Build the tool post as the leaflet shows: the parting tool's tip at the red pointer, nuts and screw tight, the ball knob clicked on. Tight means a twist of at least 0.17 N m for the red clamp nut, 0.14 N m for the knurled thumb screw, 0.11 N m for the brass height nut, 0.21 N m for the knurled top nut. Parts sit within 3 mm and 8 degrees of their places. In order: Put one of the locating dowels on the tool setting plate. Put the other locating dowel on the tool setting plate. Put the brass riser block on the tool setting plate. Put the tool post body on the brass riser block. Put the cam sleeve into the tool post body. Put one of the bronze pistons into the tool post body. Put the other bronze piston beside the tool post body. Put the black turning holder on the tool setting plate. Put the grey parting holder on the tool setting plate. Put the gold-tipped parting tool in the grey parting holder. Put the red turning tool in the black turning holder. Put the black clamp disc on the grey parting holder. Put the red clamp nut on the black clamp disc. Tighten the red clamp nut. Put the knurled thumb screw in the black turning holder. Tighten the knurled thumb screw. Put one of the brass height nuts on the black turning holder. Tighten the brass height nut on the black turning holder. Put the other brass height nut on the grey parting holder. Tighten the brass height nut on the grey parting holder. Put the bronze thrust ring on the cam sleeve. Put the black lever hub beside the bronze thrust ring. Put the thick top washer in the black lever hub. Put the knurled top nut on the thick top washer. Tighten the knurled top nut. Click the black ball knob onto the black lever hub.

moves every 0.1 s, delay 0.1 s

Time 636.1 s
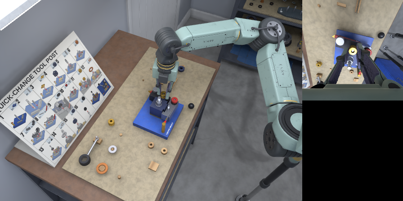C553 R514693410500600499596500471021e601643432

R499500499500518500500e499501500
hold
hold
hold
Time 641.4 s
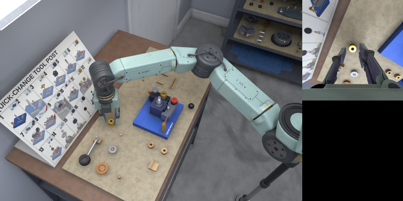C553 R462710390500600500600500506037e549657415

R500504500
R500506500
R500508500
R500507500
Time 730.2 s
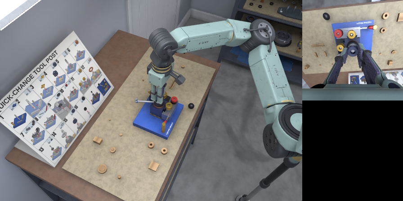C553 R509687400500600500439500421027e592644432

R500501499500556500500e501495498
R500501499500556500500e500500500
R500501499500556500500
R500501500500555500500e500500500
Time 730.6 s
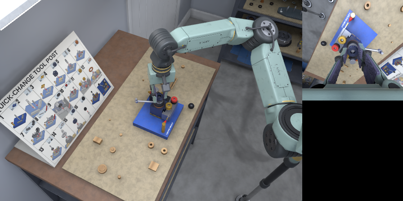C553 R509687400500600500400500493027e593641431

R500501500500556500500e499502501
R499501500500555500500e498503501
R499501500500556500500e500499500
R499501500500556500500e500500500
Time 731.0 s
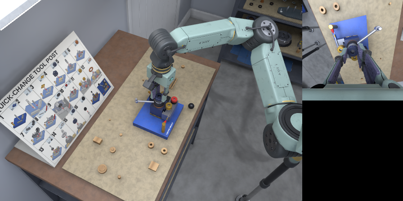C553 R509687400500600500429500570027e593641430

R499501500500555500500e499503501
R499501500500555500500e500502501
R499501500500556500500e499503501
R499501501500556500500e500500500
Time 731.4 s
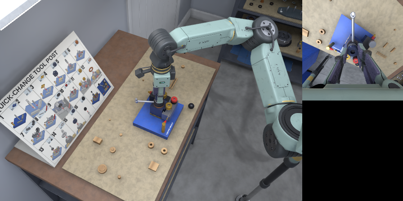C553 R509687400500600500503500600027e593641430

R499501501500556500500e500502501
R499501501500556500500e501498499
R499501501500556500500e500501500
R500501501500556500500e500501501
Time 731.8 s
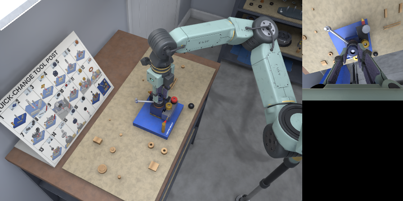C553 R509687400500600500577500563027e593641430

R500501501500555500500e500502501
R500501501501553500500e501498499
R500501501500544500500e499505502
R500501501500531500510
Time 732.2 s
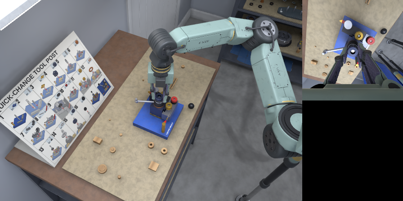C553 R509687400500600500599500488027e593641430

R500501501500517500509
hold
hold
hold
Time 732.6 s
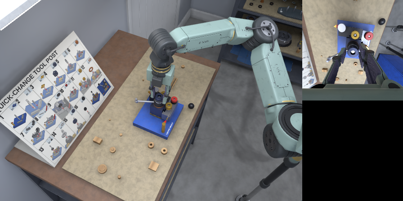C553 R509687401500600500594500467036e593641430

hold
R500499499500477500500e495512504
R500500499500453500500
R500501500500445500500
R500500500500444500500
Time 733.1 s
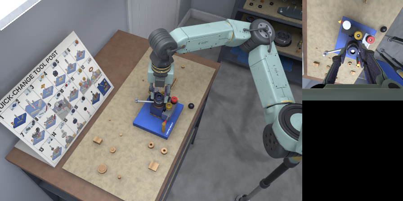C553 R509687400500600500600500501036e591645432

R500500500500444500500e497506502
R500500500501446500500
R501500500501444500500e501497499
R500500499500443500500e501500500
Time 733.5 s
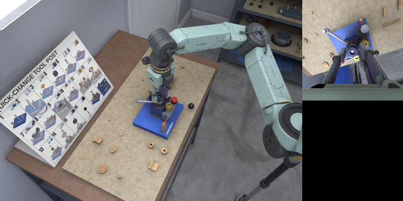C553 R509687400500600500557500582036e590649433

R500500500499445500500e502496499
R500500500499445500500
R500500500500445500500e501502501
R500500500500445500500e500500500
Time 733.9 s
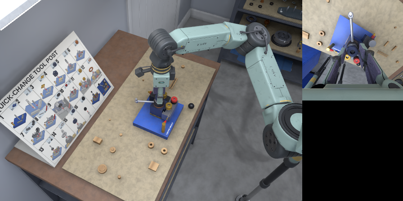C553 R509687400500600500487500599036e590650433

R500500500500445500500e501499500
R500500500500444500500e500500500
R500500500500444500500e500500500
R500500500500445500500e501500500
